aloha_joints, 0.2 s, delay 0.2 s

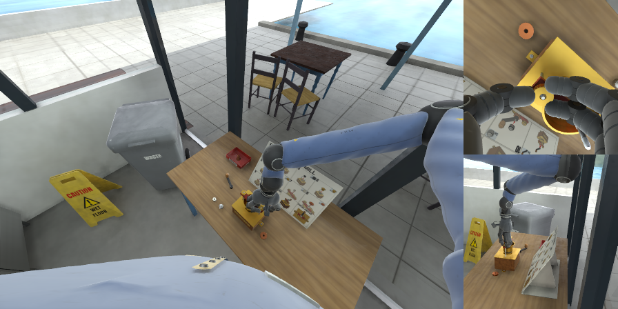R joints 84 21 -116 127 -70 -21 96, 465 -27 166, 0 1 -100, -12 99 1, 10, tips 0 -18 158, 15 14 160, -15 16 160. Torso joints 896. Camera 131 18 946, 61 19 -77, 29 -96 0
[1.461, 0.369, -2.019, 2.212, -1.223, -0.373, 1.678, 0.07, 0.000, -0.018, 0.158, 0.015, 0.014, 0.160, -0.015, 0.016, 0.160, 0.896]

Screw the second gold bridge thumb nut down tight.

[1.461, 0.370, -2.019, 2.210, -1.223, -0.371, 1.680, 0.16, 0.000, -0.026, 0.159, 0.015, 0.023, 0.160, -0.015, 0.024, 0.161, 0.896]
